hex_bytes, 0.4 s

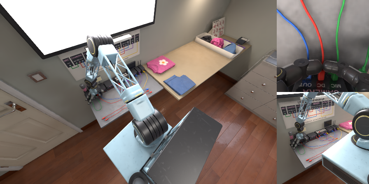R -456 965 633, -7 100 0, -78 -5 -63, 0, tips 0 -13 157, 30 121 160, 0 9 160, -30 123 158. Base. Camera 994, 0 81 59, 100 0 0

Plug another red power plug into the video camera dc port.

7E38037DA800800800FFF8007E98068008008008008008008008077F0800800800
